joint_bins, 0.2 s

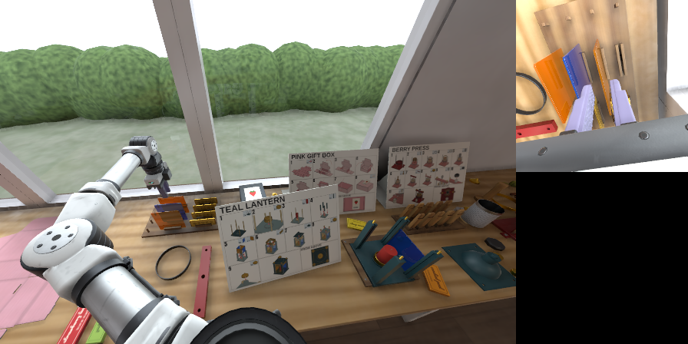R joints -61 93 91 65 86 91 -94, 805 311 153, 0 0 -100, 100 0 0, 22. Torso joints 670. Base. Head -7 39. Camera 255 -10 673, 77 -9 -63, -12 -99 0

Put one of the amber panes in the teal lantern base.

128 123 131 132 131 123 124 51 128 128 128 128 128 128
